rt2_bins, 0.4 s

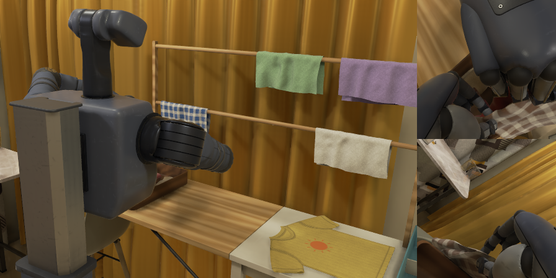R 459 291 132, 42 34 -84, 11 90 42, 0, tips 15 41 122, 16 57 124, 7 45 63, -10 43 56, -22 41 51. L 538 282 133, 9 41 -91, 10 90 42, 0, tips 15 -40 123, 17 -56 124, 7 -45 63, -10 -43 56, -22 -42 51. Base. Camera -715 -689 680, 86 43 -28, 46 -89 4

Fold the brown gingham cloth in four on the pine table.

0 126 113 122 128 128 128 255 128 128 128 128 128 128 128 128 128 128 128 128 128 128 128 126 113 122 128 128 128 255 128 128 128 128 128 128 128 128 128 128 128 128 128 128 128 128 128 128
